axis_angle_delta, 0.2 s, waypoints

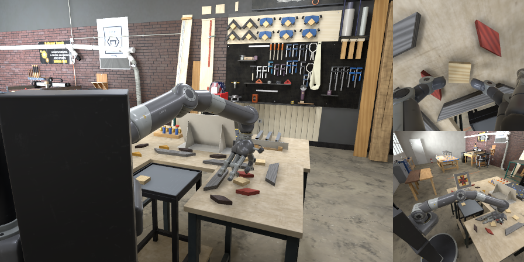R 496 -590 49, -3 5 -100, -49 87 5, 52, tips 0 -39 161, 30 124 157, 0 36 163, -30 125 157. Base. Camera -585 -112 543, 95 -22 -24, -22 -97 1

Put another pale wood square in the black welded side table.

position: -0.2 0.1 -1.7; rotation: -0.67 -0.09 0.74 0.1; thumb: 0.0 0.0 0.0; index: 0.0 -0.1 0.1; middle: 0.0 -0.1 0.0; ring: 0.0 0.0 0.0
